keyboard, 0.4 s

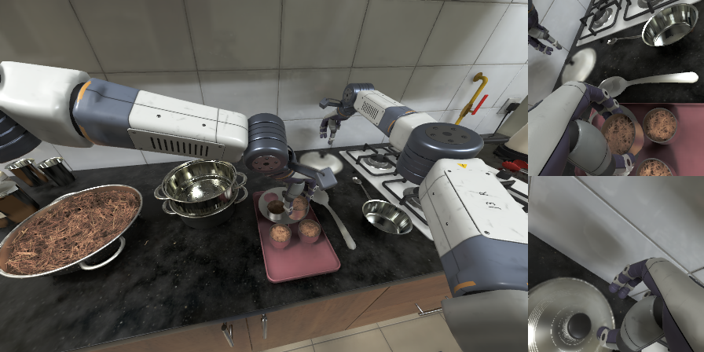R 273 330 709, 0 100 -1, -14 1 99, 48, tips 15 16 124, 24 78 126, 6 79 125, -10 41 66, -21 39 59. L 85 323 313, 0 100 -1, -70 -1 -71, 49, tips 15 -13 124, 24 -77 125, 6 -78 125, -10 -41 57, -21 -40 52. Base. Head -10 37. Camera 1299, 0 60 80, 100 0 0

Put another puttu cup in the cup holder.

L> d13 f1 w44 q4 x15 ring -1 -1 -1 little 0 -1 -1
